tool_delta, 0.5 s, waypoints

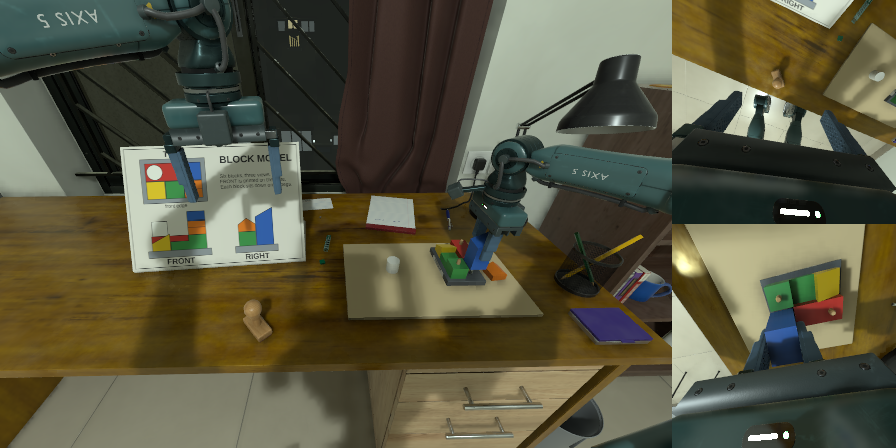R 315 362 444, 0 100 -1, -2 1 100, 35. L -149 173 353, 0 100 0, 98 0 22, 110. Base. Camera 1209, 0 56 83, 100 0 0

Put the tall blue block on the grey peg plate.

R501500512500500500491 L500500500 B500500500
